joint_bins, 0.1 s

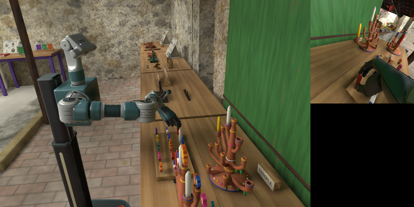R joints 84 -4 -101 87 -135 112 -23, 548 124 92, 42 7 -90, 45 -88 14, 25, tips 15 27 124, 24 66 125, 6 67 125, -10 40 66, -22 39 59. Torso joints 665. Base. Camera 525 -1064 759, -8 91 -40, 100 6 -6

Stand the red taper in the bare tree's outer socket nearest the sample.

128 128 128 128 128 128 128 68 128 128 128 128 128 128 128 128 128 128 128 128 128 128 128 128 128 128 128
